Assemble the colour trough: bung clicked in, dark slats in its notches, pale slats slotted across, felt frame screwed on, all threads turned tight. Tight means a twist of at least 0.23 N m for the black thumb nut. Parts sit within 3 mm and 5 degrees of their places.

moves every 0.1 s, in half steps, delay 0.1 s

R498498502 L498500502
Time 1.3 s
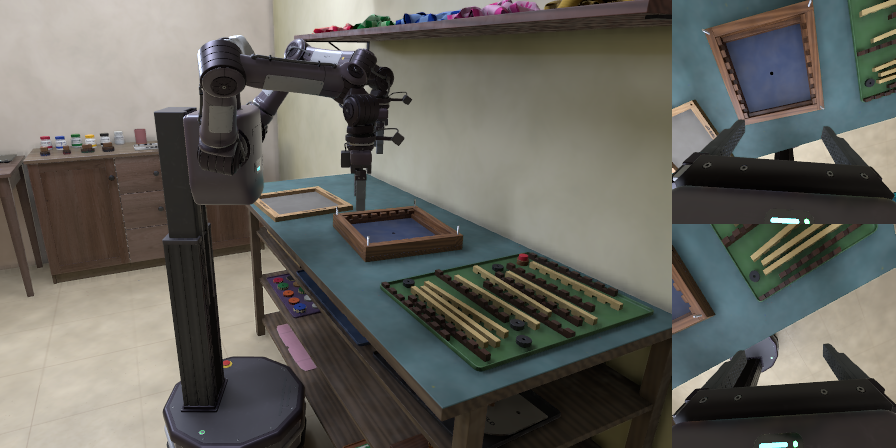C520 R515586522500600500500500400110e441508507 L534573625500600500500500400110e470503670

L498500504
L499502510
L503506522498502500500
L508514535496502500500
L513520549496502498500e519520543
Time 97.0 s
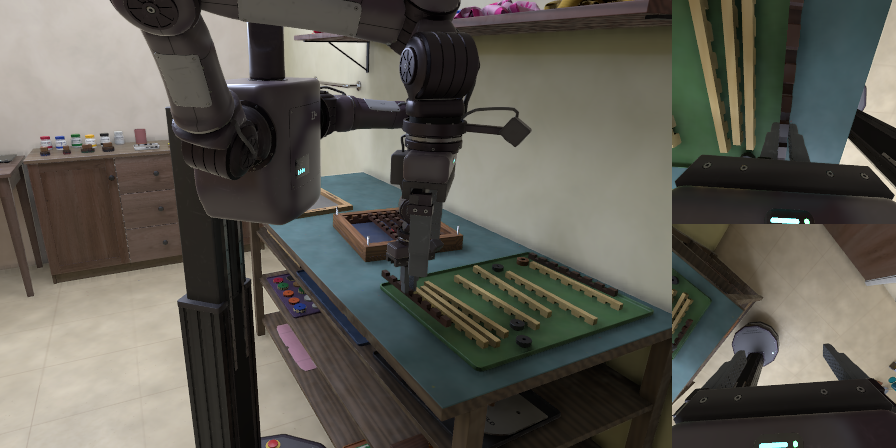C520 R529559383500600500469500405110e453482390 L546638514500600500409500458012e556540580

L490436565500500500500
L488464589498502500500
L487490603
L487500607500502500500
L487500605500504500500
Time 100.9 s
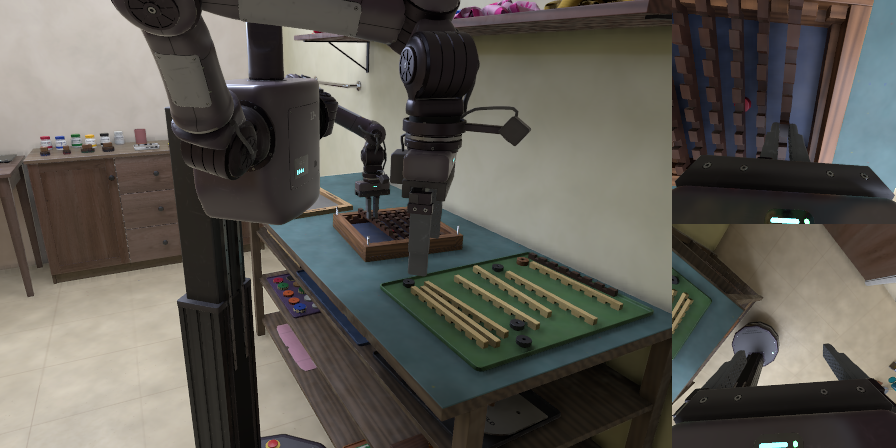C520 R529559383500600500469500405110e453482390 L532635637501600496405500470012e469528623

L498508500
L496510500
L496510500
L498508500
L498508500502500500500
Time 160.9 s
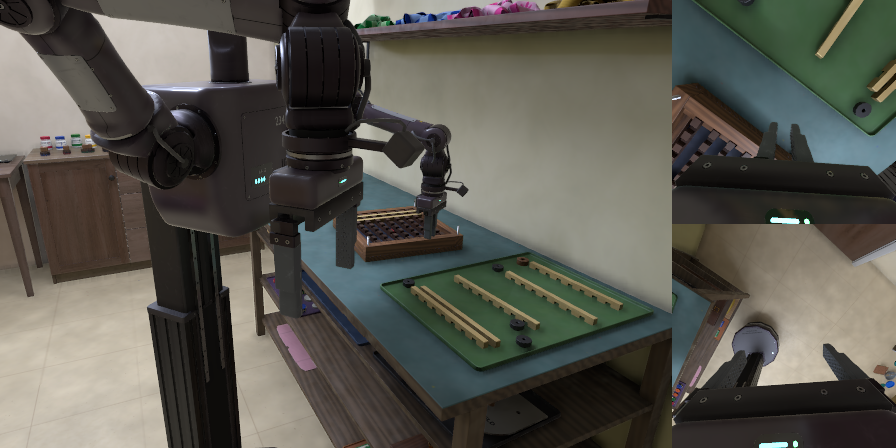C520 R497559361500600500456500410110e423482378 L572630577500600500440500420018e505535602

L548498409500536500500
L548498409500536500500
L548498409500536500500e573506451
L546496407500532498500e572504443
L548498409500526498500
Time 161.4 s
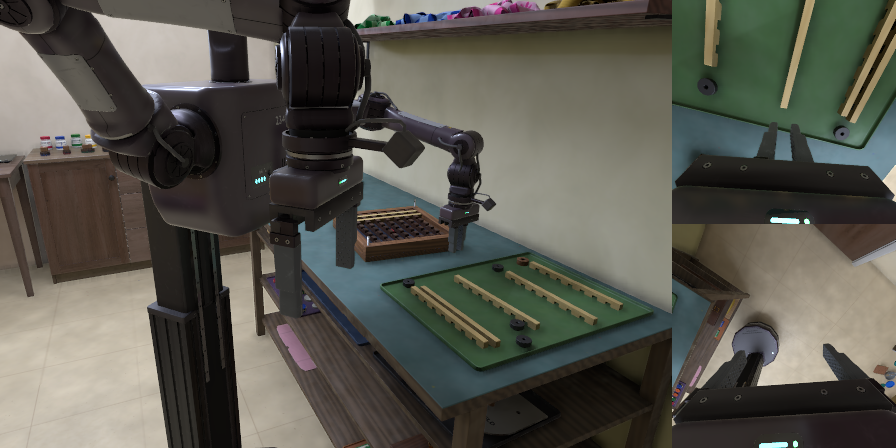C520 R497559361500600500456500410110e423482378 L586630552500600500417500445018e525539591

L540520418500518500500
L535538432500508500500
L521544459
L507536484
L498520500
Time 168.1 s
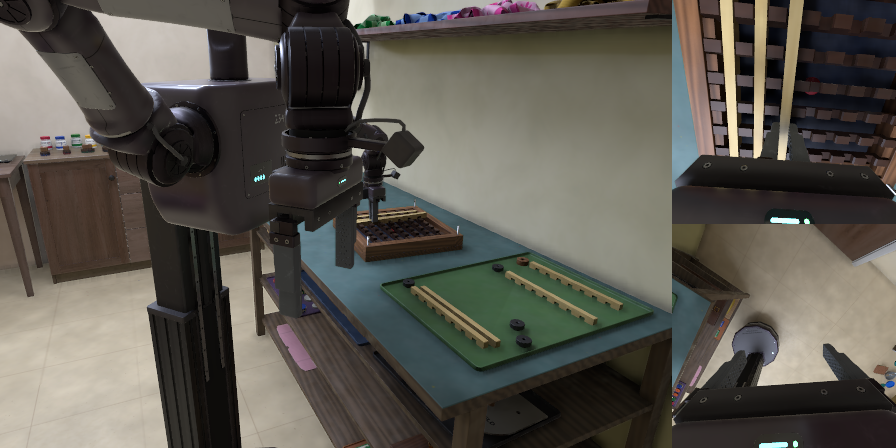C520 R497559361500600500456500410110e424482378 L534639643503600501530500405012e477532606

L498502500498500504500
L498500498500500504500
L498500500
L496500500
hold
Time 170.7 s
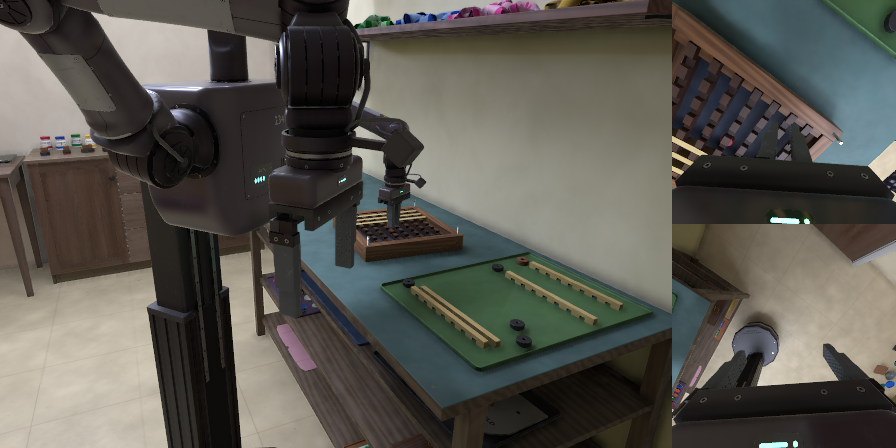C520 R497559361500600500456500410110e424482378 L547630601500600500430500429016e481526606

L521498429500570500500
L521498427500572500500
L519498427500572500500
L519498429500572498500
L519498429500572498500
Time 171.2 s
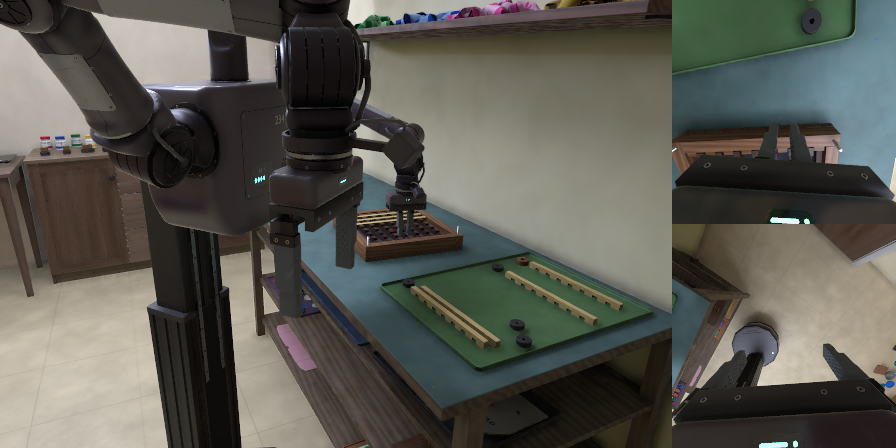C520 R497559361500600500456500410110e424482378 L553630581500600500400500491016e490527605

L519498429500572500500
L519498429500572500500
L521500429500572500500
L521500429500572500500
L519498429500570500500
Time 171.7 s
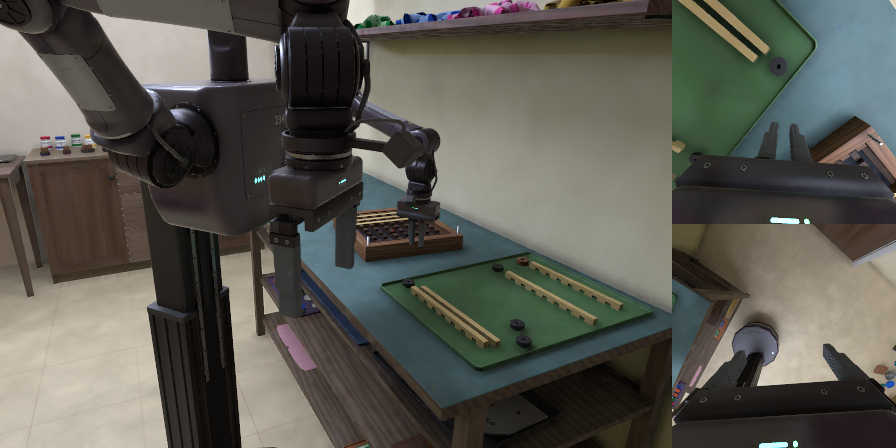C520 R497559361500600500456500410110e423482378 L559630562500600500418500557016e503531602

L519498429500570500500
L519498427500572500500
L519498429500572500500
L521498429500572500500
L521498429500572500500
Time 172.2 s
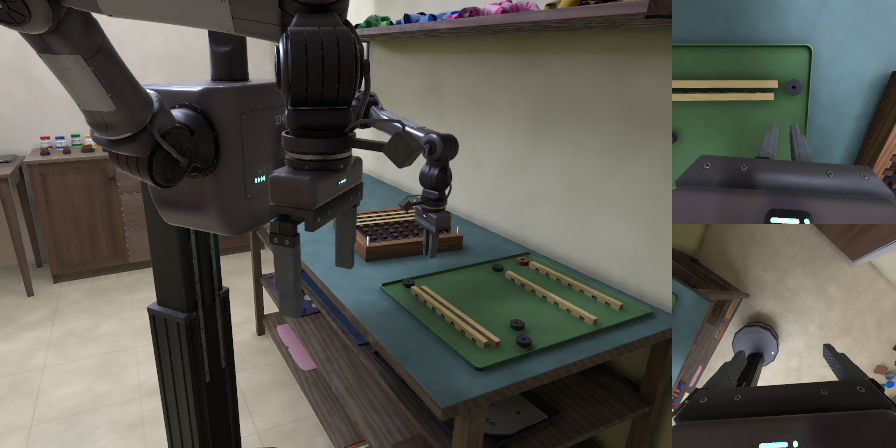C520 R497559361500600500456500410110e423482378 L565630542500600500473500596016e518538596

L521498429498572500500e555516458
L519498429500572500500
L521498429500572498500
L519500429500572500500e552506445
L519498427500572500500e552490441
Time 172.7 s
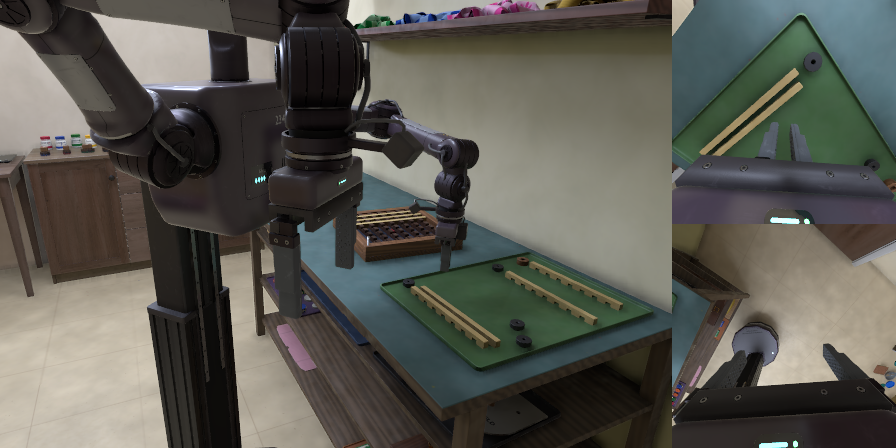C520 R497559360500600500456500410110e423482378 L571630522500600500541500591016e532544584

L521496425500572500500e555476431
L524498415500570500500e553470421
L528502404498564498500e557468404
L526520406498544500500e549486399
L523536421500522500500
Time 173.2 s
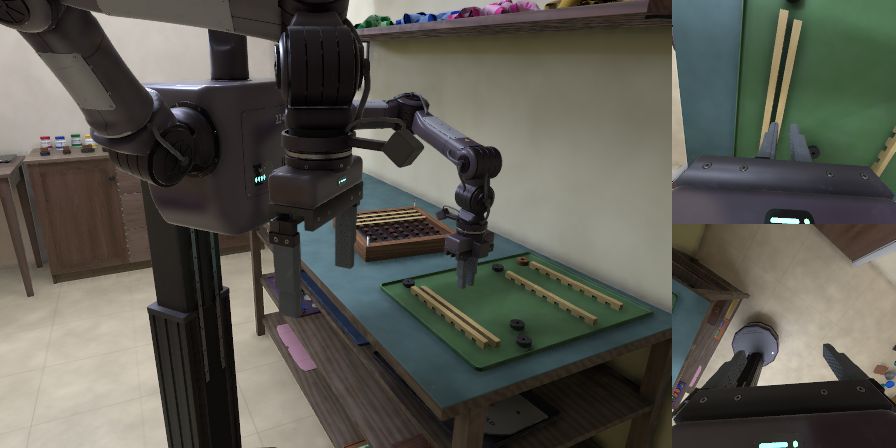C520 R497559361500600500456500410110e423482378 L577630501500600500586500551016e547537563

L513542453
L503538484498502498500
L498522500
L498506504
hold
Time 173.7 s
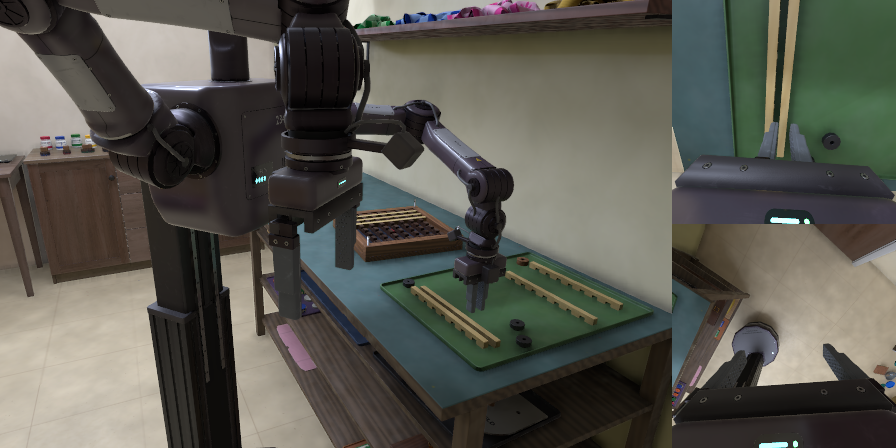C520 R497559360500600500456500410110e423482378 L581640489500600500591500542016e551541550

hold
hold
hold
hold
L498498504
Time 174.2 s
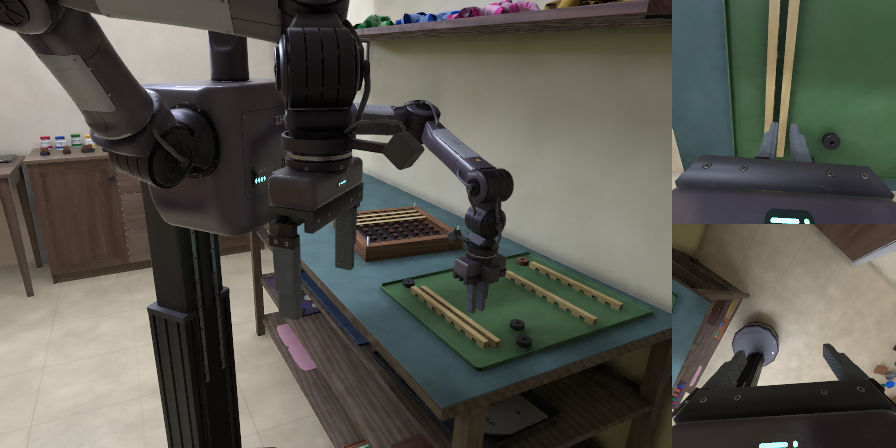C520 R497559360500600500456500410110e423482378 L581640489500600500591500542016e551541550

hold
hold
hold
L500514500
L500530500
L498534502
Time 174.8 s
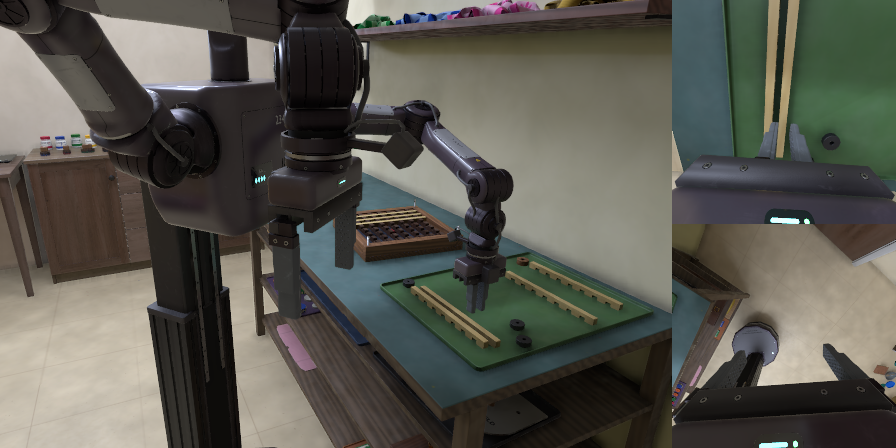C520 R497559360500600500456500410110e423482378 L581641489500600500591500542016e551541550

L498530502
L498522502500500500500
L498516502
L498508502
L498504502500500500484
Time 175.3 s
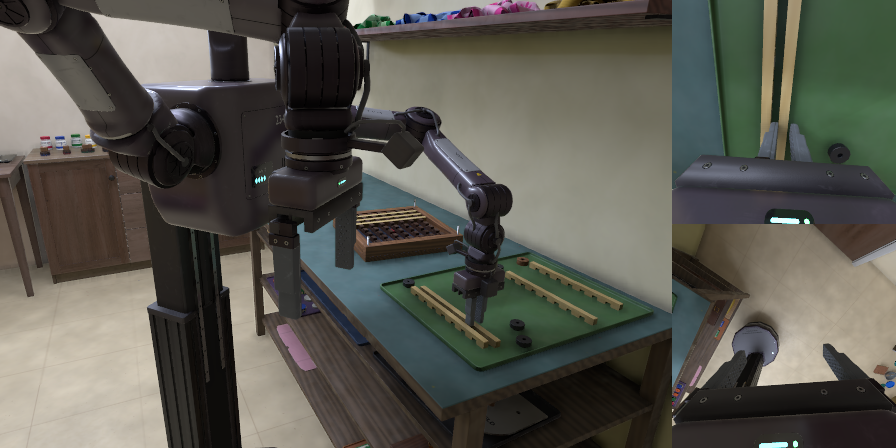C520 R497559360500600500456500410110e423482378 L581648489500600500591500542016e552545548

hold
hold
hold
hold
hold
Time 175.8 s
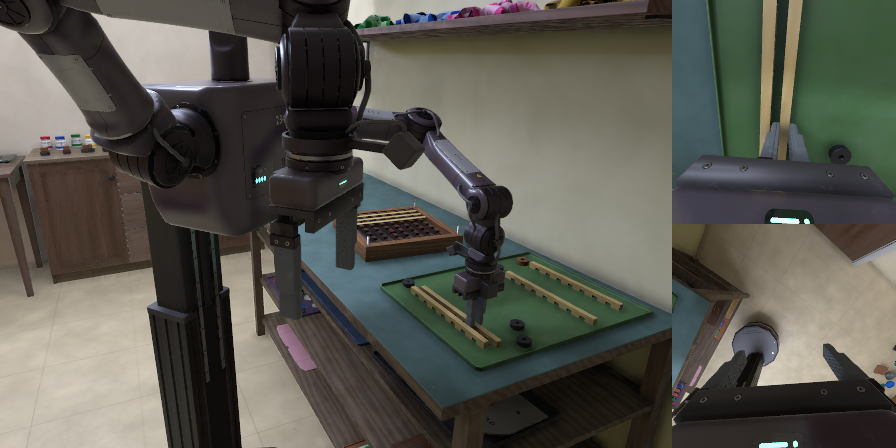C520 R497559360500600500456500410110e423482378 L581649489500600500591500542012e552545548

hold
hold
L500478502
L498454502
L498426504
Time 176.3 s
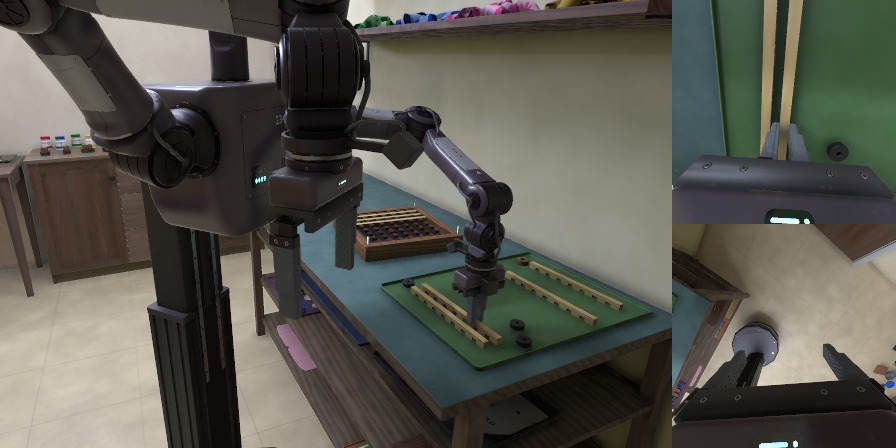C520 R497559360500600500456500410110e423482378 L582646489500600500591500542012e551544548

L495410512e499456518
Re506500500 L493416540500496500500e492446536
L491438574502492500500e480448555
L488468595502486502500e469464572
L487492607500478502500e463490574
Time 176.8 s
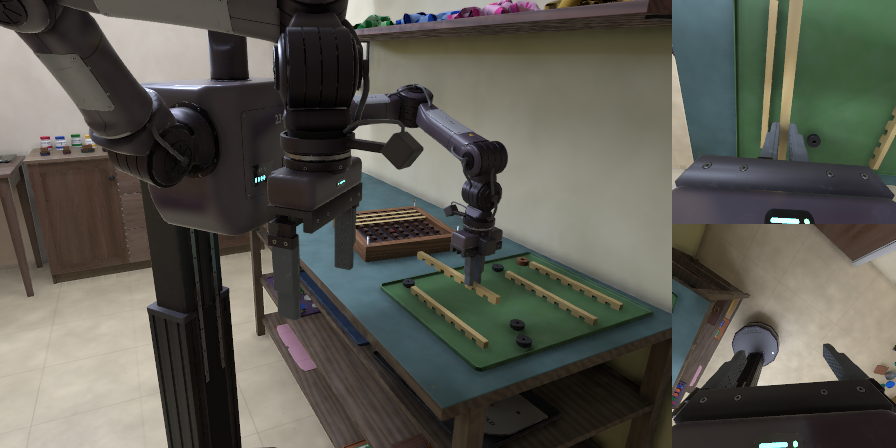C520 R497559360500600500456500410110e423482378 L580627497501600500589499545012e549532559

L489500611500472502500
L489498611502468500500
L485502609502466500500
L487498607502464500500
L487498609502464500500
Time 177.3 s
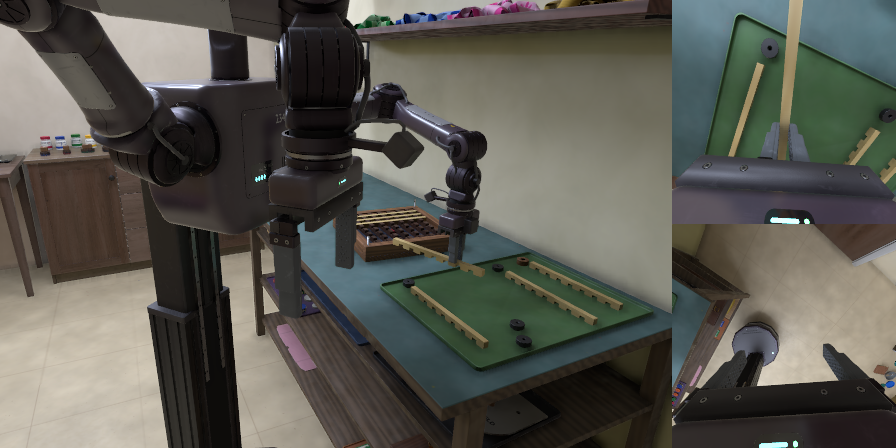C520 R497559361500600500456500410110e423482378 L578626527500600500574500567012e535532582

L487498607500466500500
L487498607500466502500
L487498607502466502500
L487498607502466500500
L487498607502466500500e450516527
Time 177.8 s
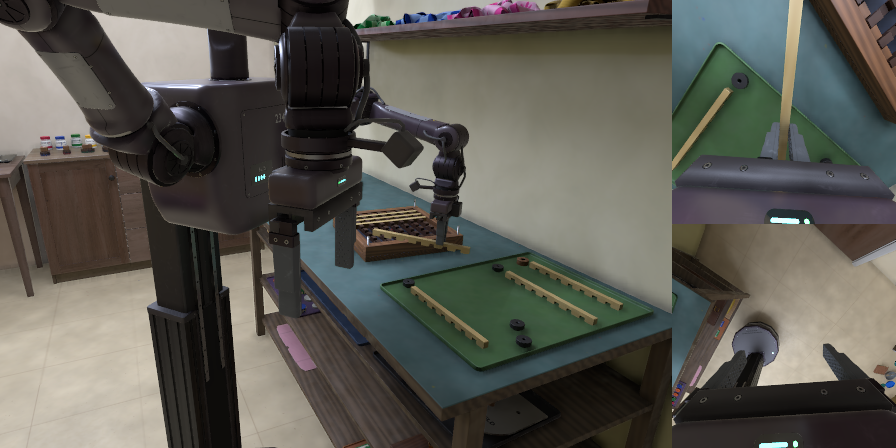C520 R497559361500600500456500410110e423482378 L574626558498600500548501588012e517536596

L487498607502466500500e455516519
L487498607500466500500
L487498607500466502500
L485500605502466502500e479490509
Re504500498 L487498605502466500500e488480505
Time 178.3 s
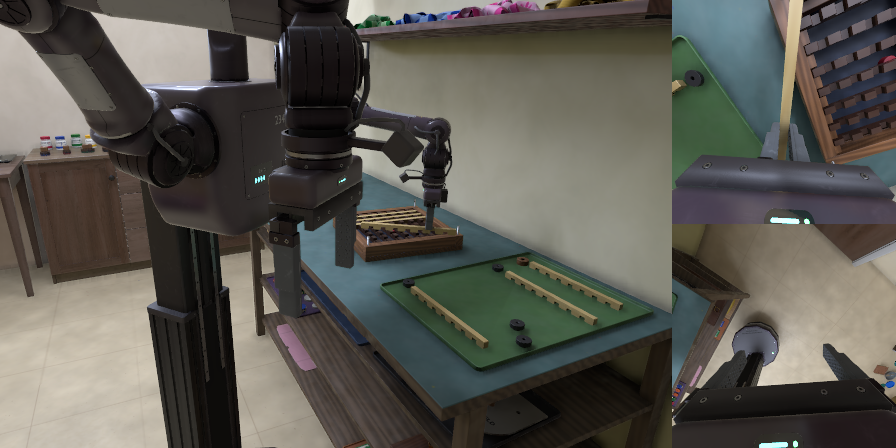C520 R497559361500600500456500410110e423482378 L571626591497600500513501599012e504539602

L487498605502466500500e494480504
Re504500502 L487498607502466500500e504482498
L487496607500466500500e513486493
L487496607500470500500
L489498605502476500500
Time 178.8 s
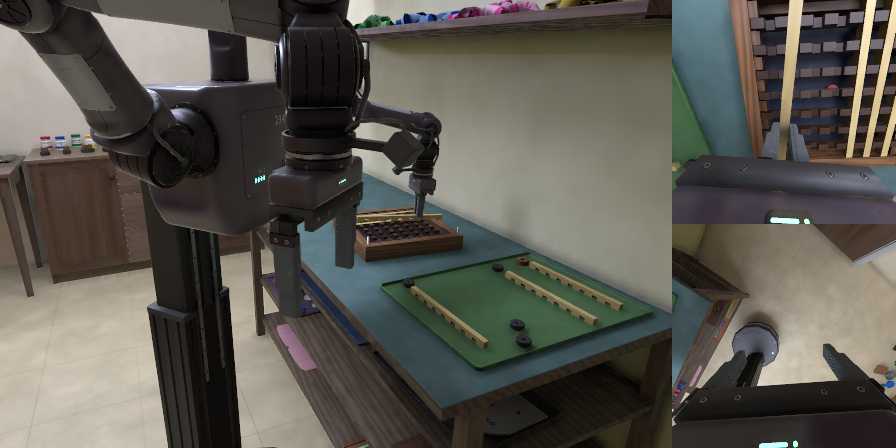C520 R497559361500600500456500410110e423482378 L568626621497600499480501598012e503534603

L487510599502484500500
L488520587500490500500
L490528557
L494528526502500500500
L495516508
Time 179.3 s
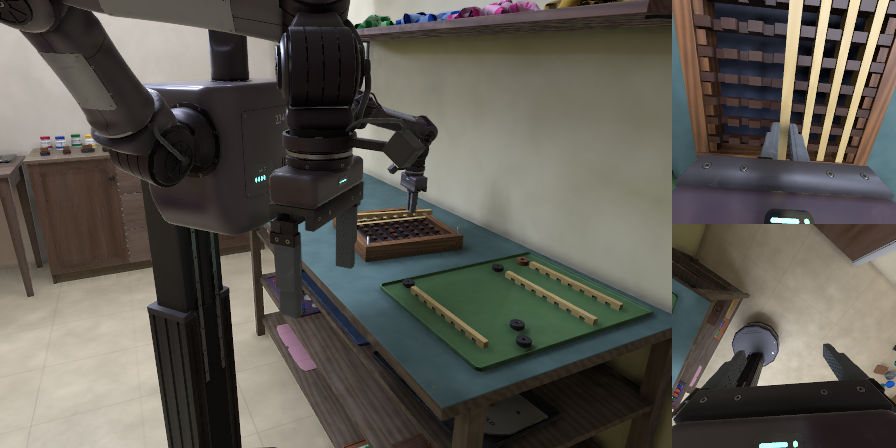C520 R497559361500600500456500410110e423482378 L566632643496600498470501595012e515538597

hold
hold
hold
hold
L498500498
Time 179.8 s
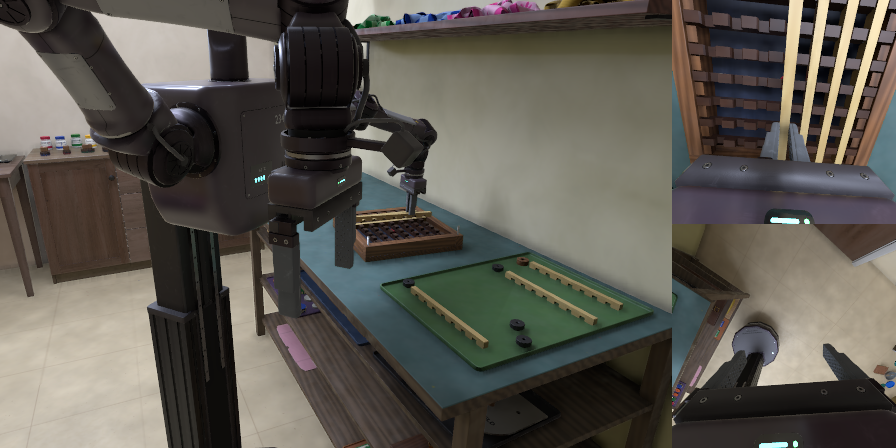C520 R497559361500600500456500410110e423482378 L566633644496600499470500595012e516539597

L498502498
L496504498
L496506498
L498508498
L498510498
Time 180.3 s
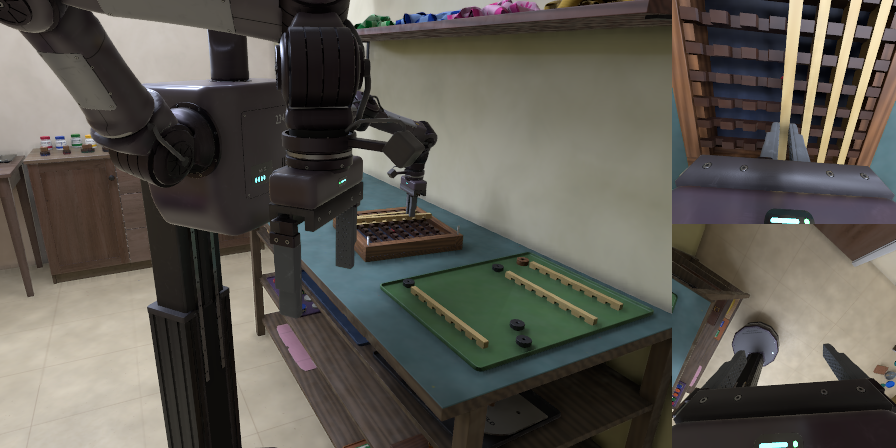C520 R497559361500600500456500410110e423482378 L566635644496600499470500595012e516539596

L498510498
L496508498
L498508500
L498508500
L498508498
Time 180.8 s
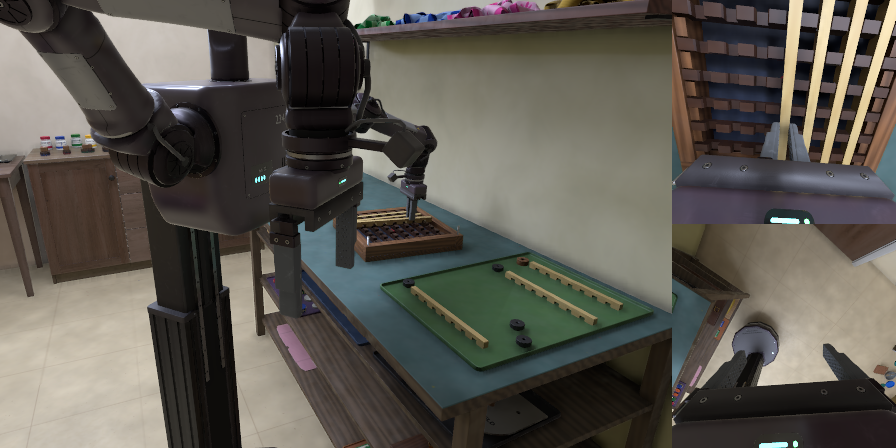C520 R497559361500600500456500410110e423482378 L566638644496600499470500595012e518541596

L498508498502500498500
L498508498502500496500
L496504500500500494500
L496500500500500494500
L496500498
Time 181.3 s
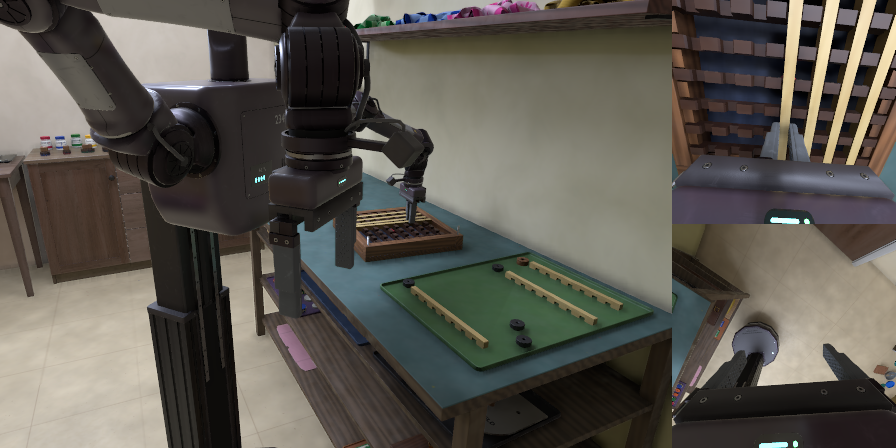C520 R497559361500600500456500410110e423482378 L566640644499600500470500595012e516540597

hold
hold
hold
hold
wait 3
L496498498
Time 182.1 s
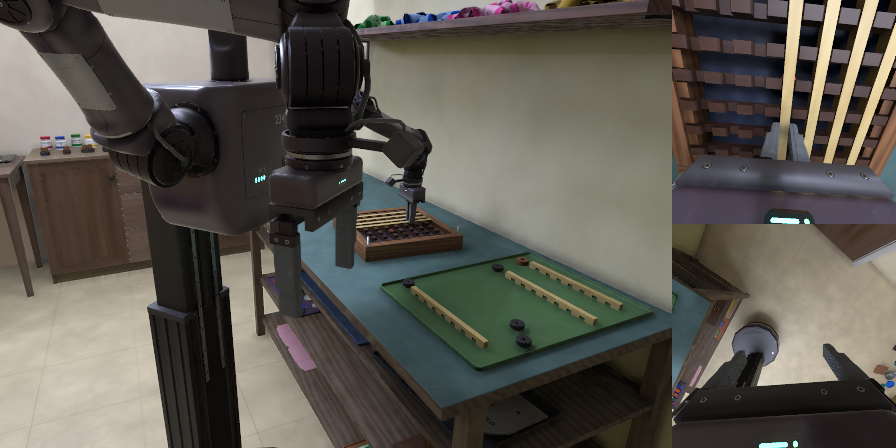C520 R497559361500600500456500410110e423482378 L566641643500600500470500595012e514539598

hold
hold
L496498498500500500511
hold
hold
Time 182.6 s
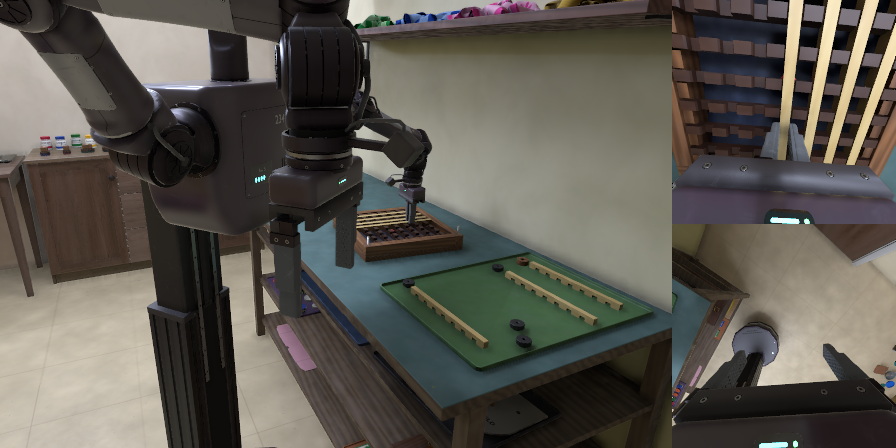C520 R497559361500600500456500410110e423482378 L566641643500600500470500595012e514538598

hold
hold
hold
hold
L498480498
L497460490500500500495
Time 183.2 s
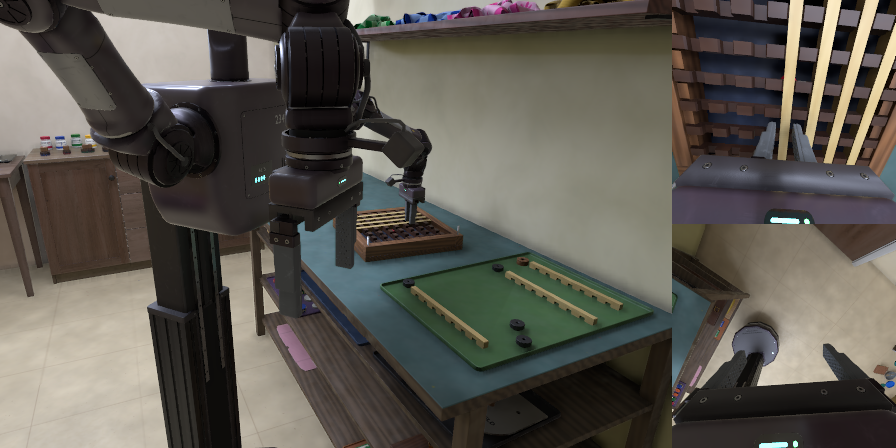C520 R497559361500600500456500410110e423482378 L566641643500600500470500595023e514538598

L494450464500496500500
L495450431500490500500
L494466403500474500500
L492488383500460500500e451494517
L494498375500450500500
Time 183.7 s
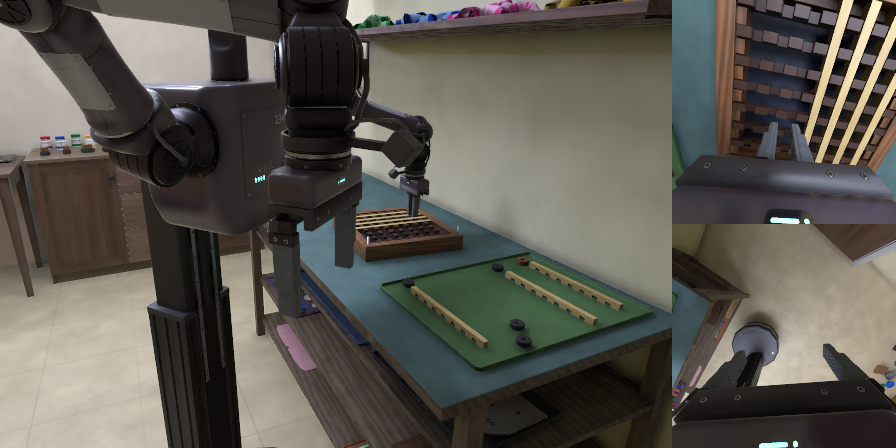C520 R497559361500600500456500410110e423482378 L565630626500600501456499590018e502532603

L494500373498446500500
L494500375498444500500
L492498375498442500500
L492498375498442500500
L492498375500444500500
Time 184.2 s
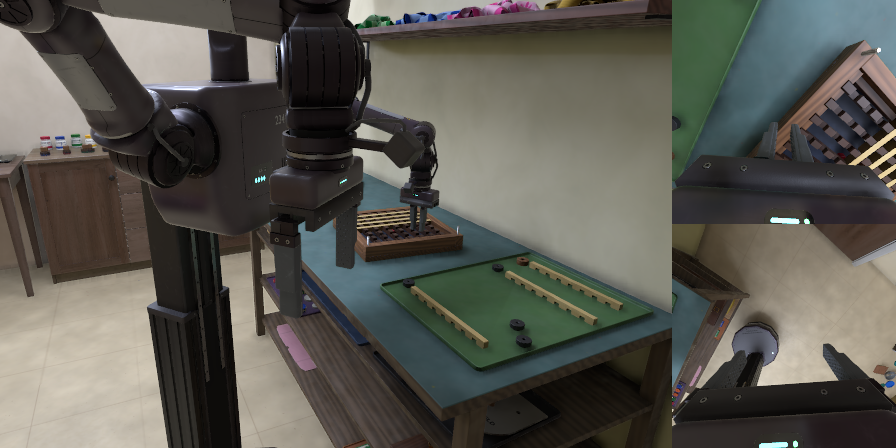C520 R497559361500600500456500410110e424482378 L564630592500600500417500556018e496533604

L494498375500444500500
L494500375498442500500
L492500375498442502500
L492498377500444502500
L494498377500444500500
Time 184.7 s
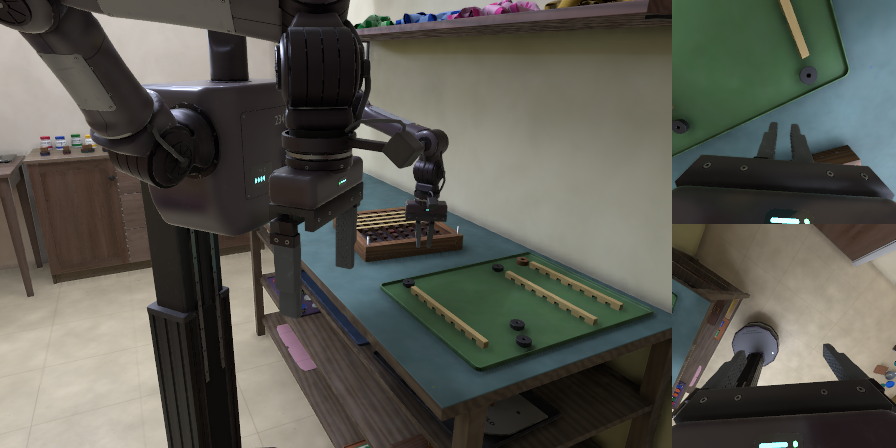C520 R497559361500600500456500410110e424482378 L563630557500600500400500506018e507535601

L492498377498444500500
L492500377500448500500e584512445
L494502379500458500500e587512434
L497520400500474500500e572514437
L495540427500486500500e554520445
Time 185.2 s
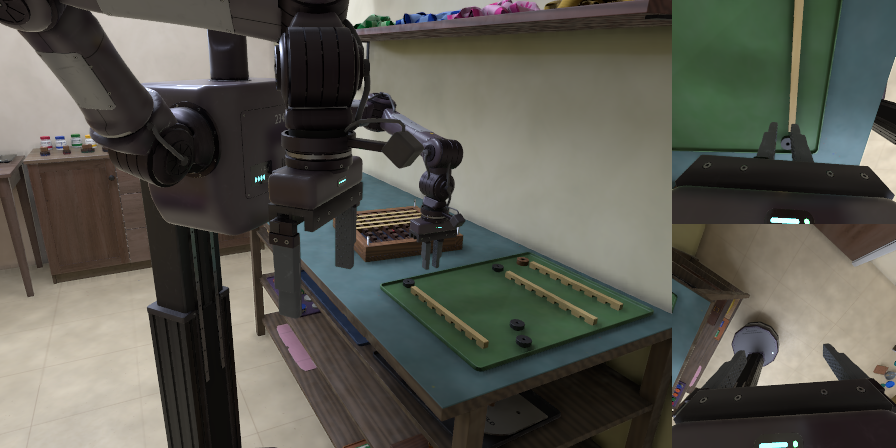C520 R497560360500600500456500410110e423482378 L562631524500600500408500462018e529539588

L495544460e532516464
L497536486
L498518498
hold
hold
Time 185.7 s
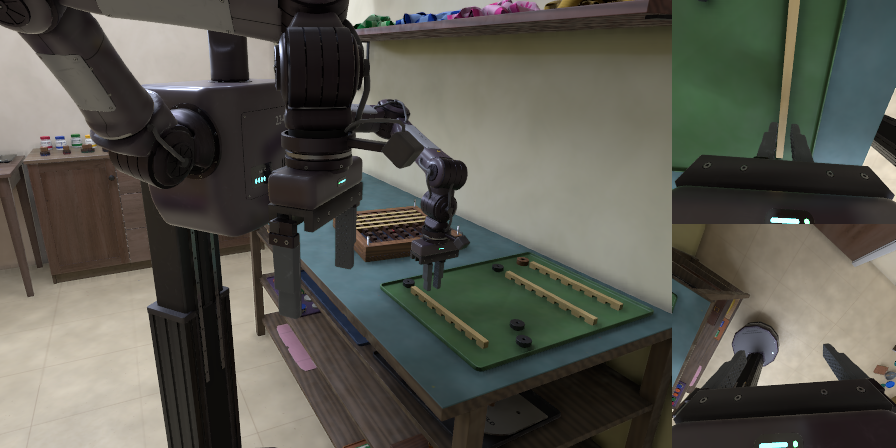C520 R497559361500600500456500410110e423482378 L561640516500600501409500458018e537543579

hold
hold
hold
L500500502
L500500504
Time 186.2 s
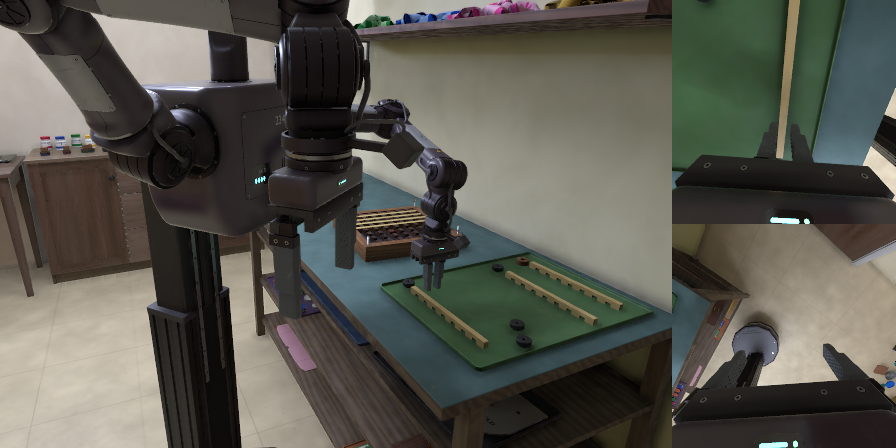C520 R497559360500600500456500410110e423482378 L561640516500600500409500458018e536543579

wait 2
L498498500
hold
L498506500
L498522502
L498532502
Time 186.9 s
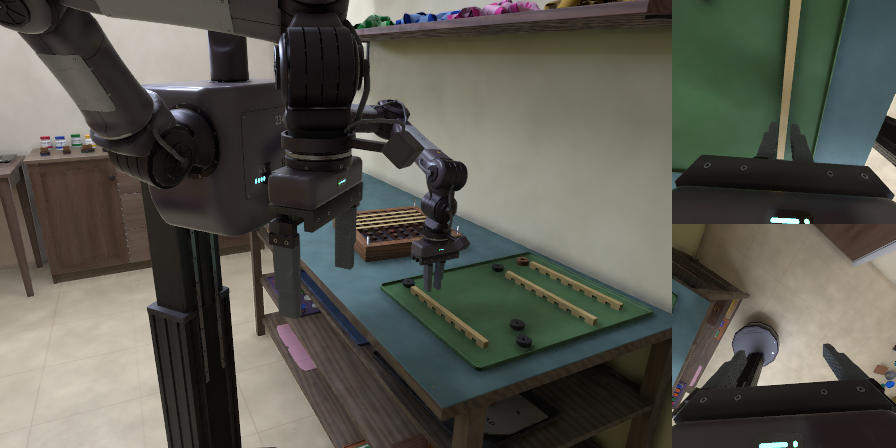C520 R497559360500600500456500410110e423482378 L562641516500600500409500458018e536543579

L498530502
L498524502
L498520502
L498512502
hold
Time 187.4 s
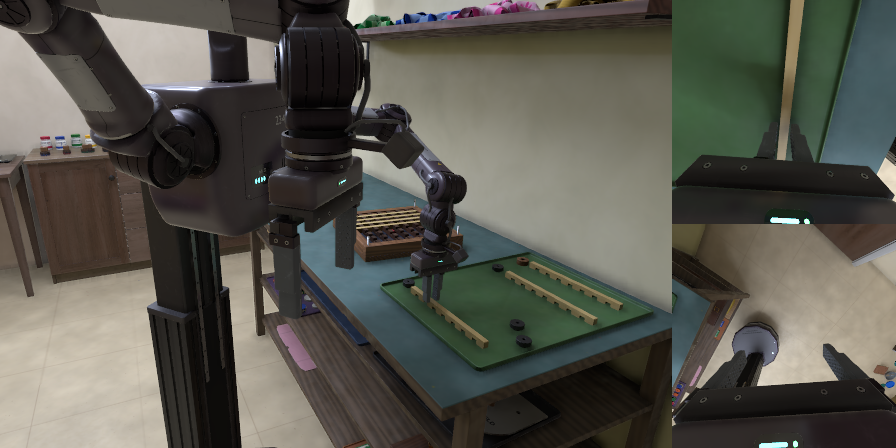C520 R497559360500600500456500410110e423482378 L561649516500600501409500458018e537546578

hold
L498498500498500500482
hold
hold
hold
hold
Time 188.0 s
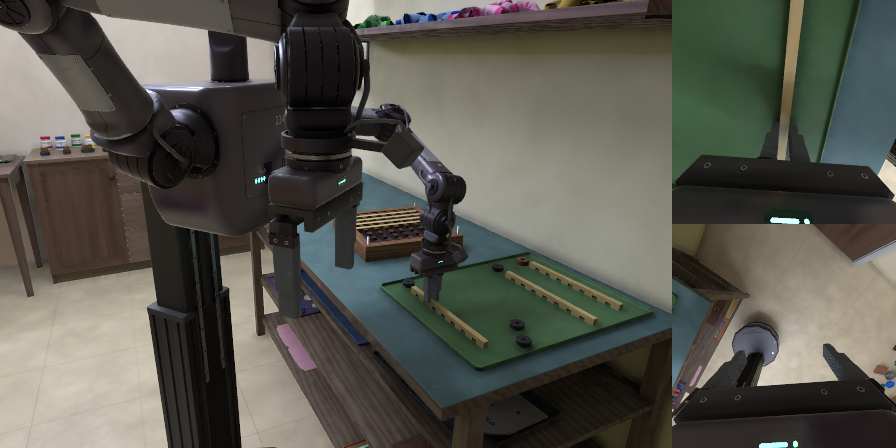C520 R497559360500600500456500410110e423482378 L561649516500600500409500458013e537546578

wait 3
L498478500
L498454502
L498426504
L495408512
L489416547500492500500
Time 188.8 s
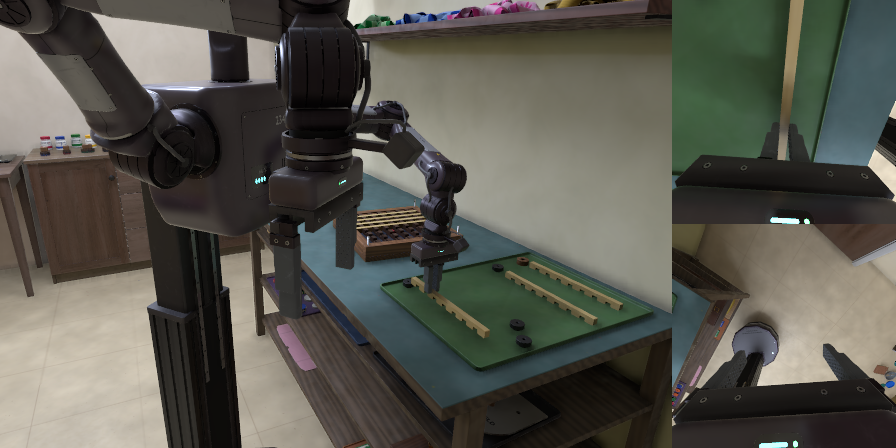C520 R497559360500600500456500410110e423482378 L561640517500600499409500458012e535543580

L480440589500480500500
L474468617500462500500
L472492626500450500500
L473500629498444500500
Re508498501 L474500625500442498500e393488545
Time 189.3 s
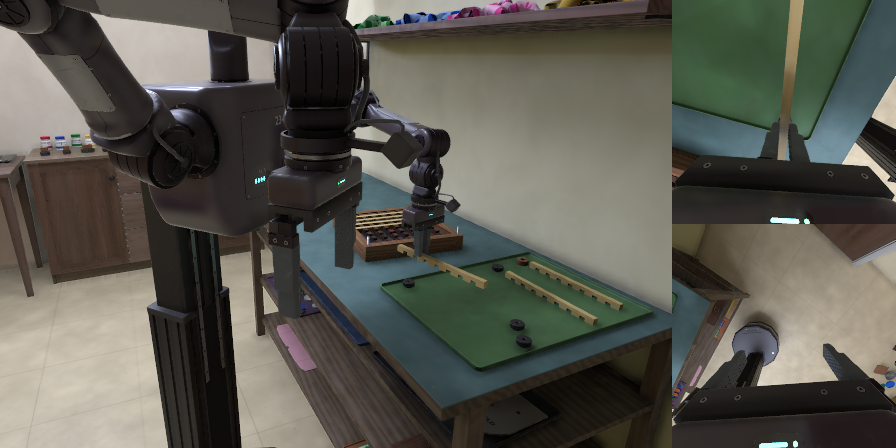C520 R497559361500600500456500410110e423482378 L556626541500600499423500436012e514537598

L474498625500442498500
L474500625500442498500
L472500626500444500500e417472513
L474498627500444498500e427476505
L474498627500442498500
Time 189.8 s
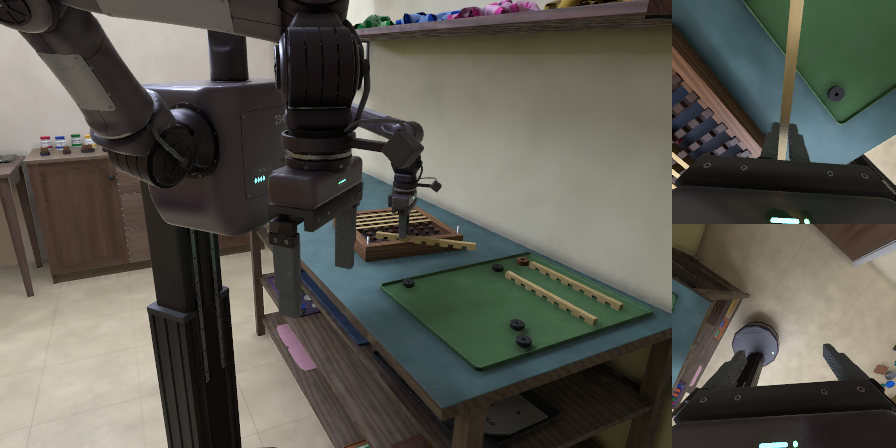C520 R497559361500600500456500410110e423482378 L550626572502600499464500407012e486532606

L474498625500442498500
L474498627502444498500
L474500625502450498500e474500498
L475510611500466498500e488506499
L478520591500482500500e504504500
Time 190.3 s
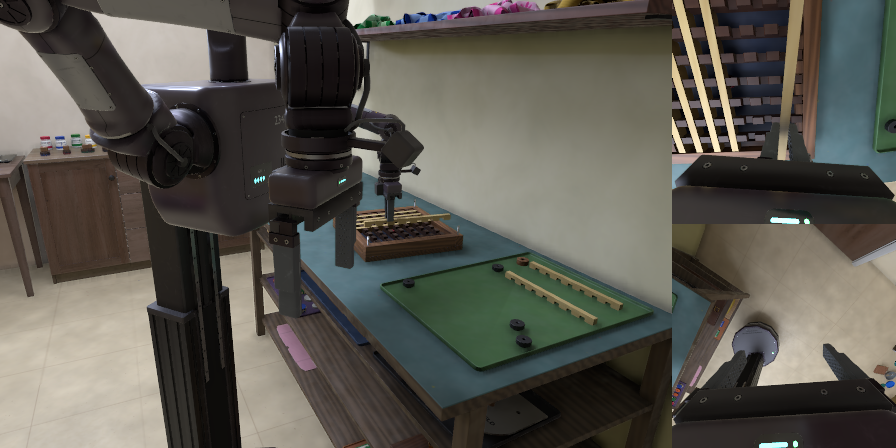C520 R497559361500600500456500410110e424482378 L543626611503600501522500402012e472529606

L486528557502492500500e512506501
L494530524
L498518504
L498504498
hold
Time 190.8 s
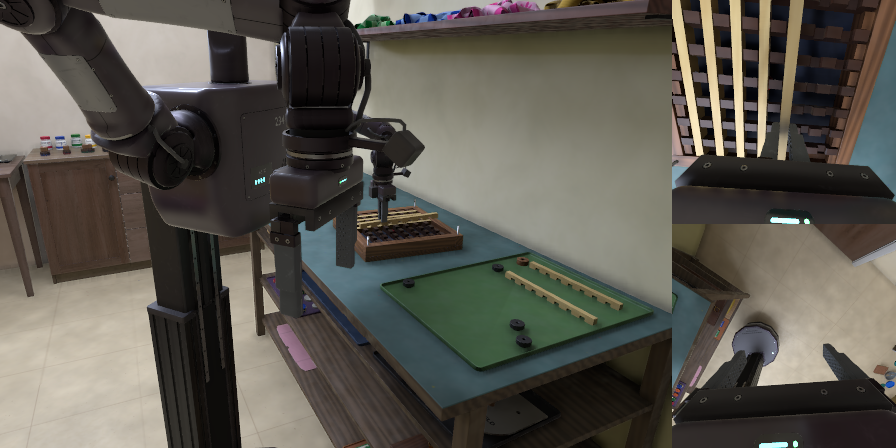C520 R497559361500600500456500410110e424482378 L540633625503600501530500405012e474531606

hold
hold
L498498500
L498500500
L496504498
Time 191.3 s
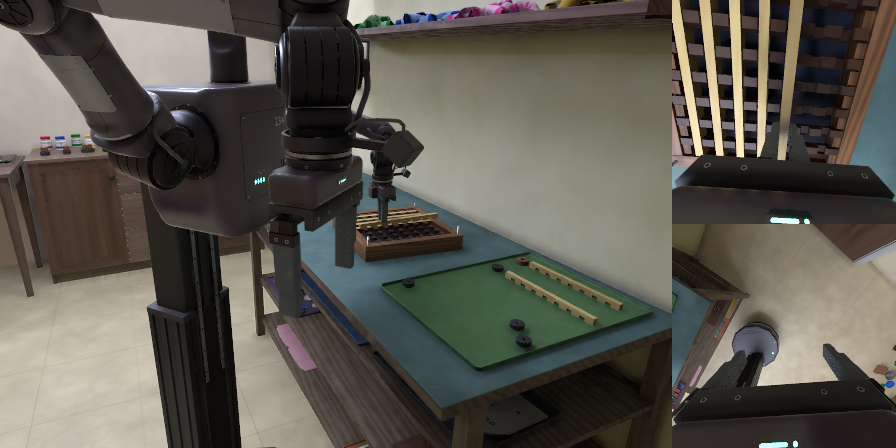C520 R497559361500600500456500410110e424482378 L540634625503600501530500405012e474531606

L496508498
L498510500
L498510500
L496508500
L496508498
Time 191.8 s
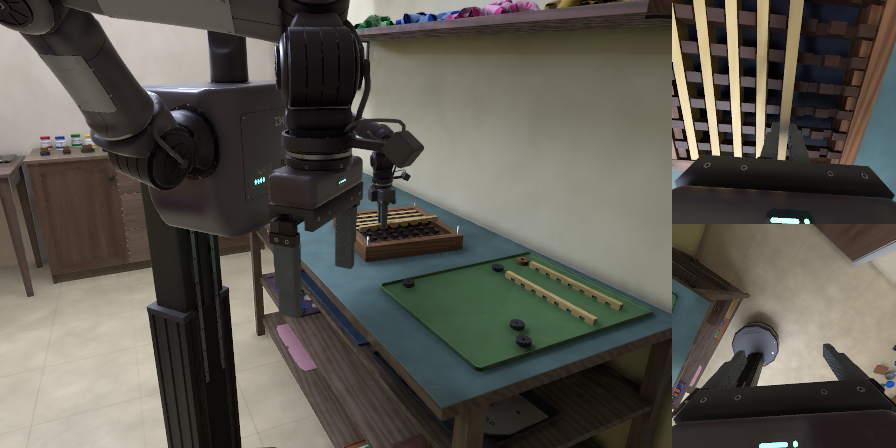C520 R497559361500600500456500410110e424482378 L540636625503600501530500405012e475531606

L496508498
L496508498
L496508500
L498508500498498502500
L498506500498500504500
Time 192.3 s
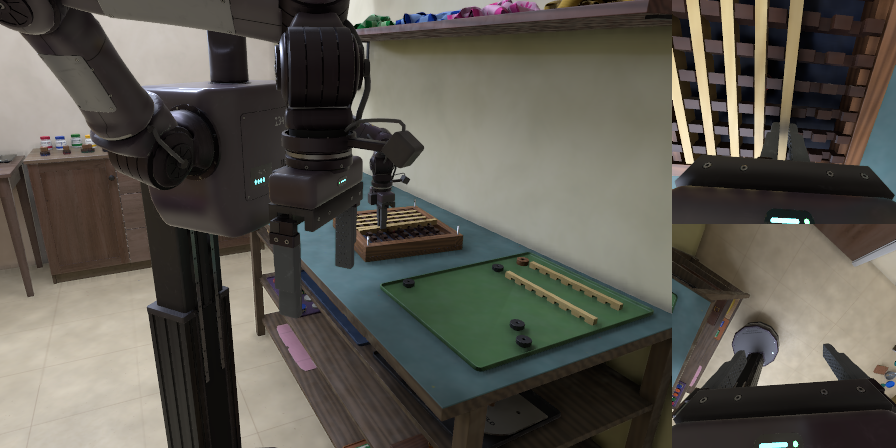C520 R497559361500600500456500410110e424482378 L540639625503600501530500405012e476532606

L498504500500500506500
hold
L498500498
hold
hold
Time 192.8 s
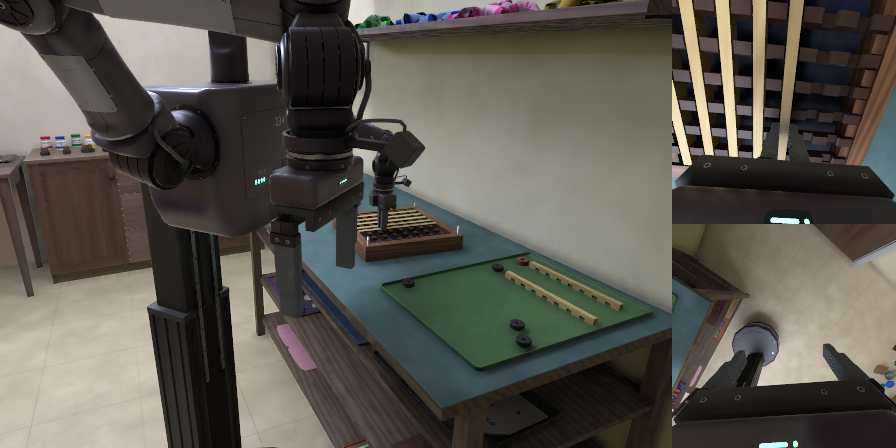C520 R497559361500600500456500410110e424482378 L540641625500600500531500405012e479532606

hold
L498498500
L498498500500500500511
hold
hold
hold
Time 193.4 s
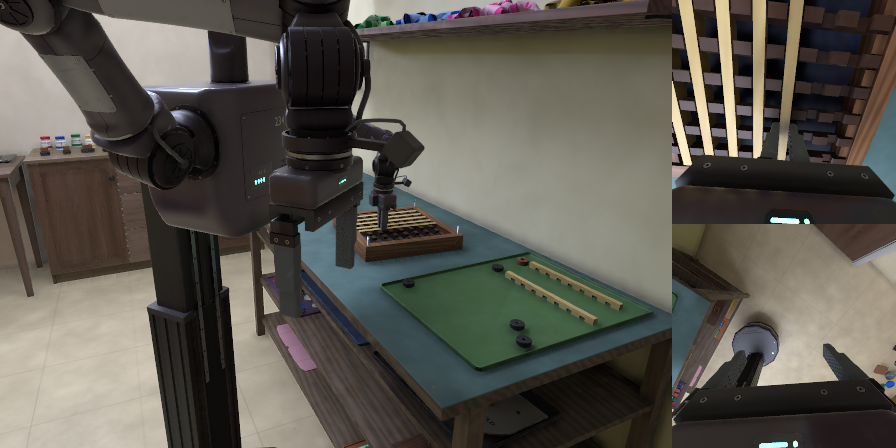C520 R497559361500600500456500410110e424482378 L540641625500600500531500405013e479532606

hold
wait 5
L496498498
hold
hold
L498486500
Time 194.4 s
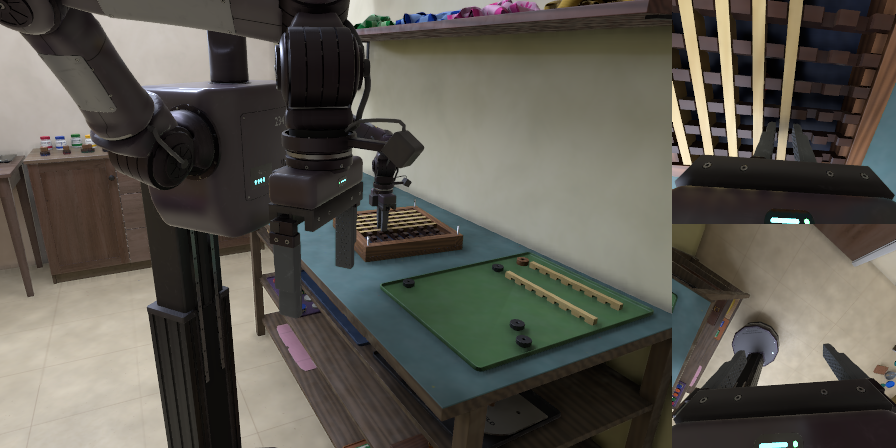C520 R497559361500600500456500410110e424482378 L540641625500600500531500405023e479532606

L498474500
L496464498
L496456498
L498462500
L498474500
